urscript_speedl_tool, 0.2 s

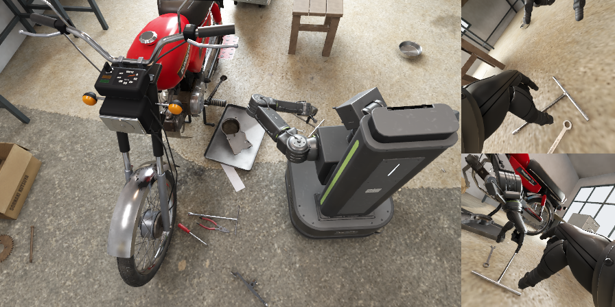R 503 1374 961, -61 76 24, -55 -62 56, 61, tips 13 -11 103, 13 89 104, 6 37 62, -9 34 55, -18 33 50. L 365 1437 988, 0 100 0, -68 0 -74, 39, tips 12 -5 106, 12 -76 106, 5 -37 62, -9 -34 56, -18 -33 50. Base. Camera 1551, -7 88 47, 100 7 0

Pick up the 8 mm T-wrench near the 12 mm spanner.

speedl(in_tool([0.000, 0.000, 0.000, 0.00, 0.00, 0.00]), a=5) # right
rq_move(63) # right
set_thumb([0.000, 0.000, 0.000]) # right
set_index([0.000, 0.000, 0.000]) # right
set_middle([0.000, 0.000, 0.000]) # right
set_ring([0.000, 0.000, 0.000]) # right
set_little([0.000, 0.000, 0.000]) # right
speedl(in_tool([0.000, 0.000, 0.000, 0.00, 0.00, 0.00]), a=5) # left
rq_move(63) # left
set_thumb([0.000, 0.021, -0.003]) # left
set_index([0.001, -0.017, -0.004]) # left
set_middle([0.000, 0.000, 0.000]) # left
set_ring([0.000, 0.000, 0.000]) # left
set_little([0.000, 0.000, 0.000]) # left
set_base([0.000, 0.000, 0.00])
